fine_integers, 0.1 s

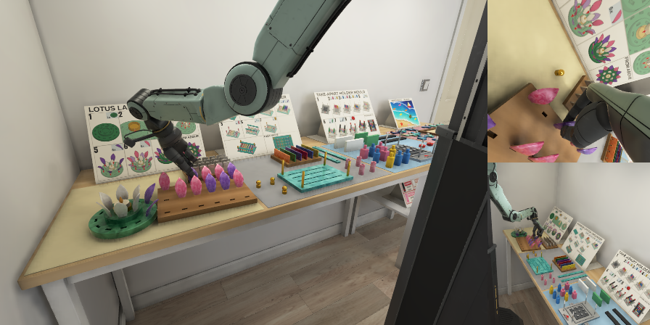R 557 -210 51, -64 6 -77, 42 -80 -42, 0, tips 20 45 148, 22 64 150, 8 52 86, -14 49 76. Base. Camera 209 425 357, 24 -90 -36, -97 -25 -2
55750,-21002,5072,-26008,-8197,9104,0,1957,4451,14786,2213,6416,15001,772,5228,8572,-1353,4864,7598,0,0,0

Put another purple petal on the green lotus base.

55878,-20948,6561,-25991,-8317,9128,0,2050,5350,14471,2414,5494,14714,771,5230,8255,-1353,4864,7298,10,0,0
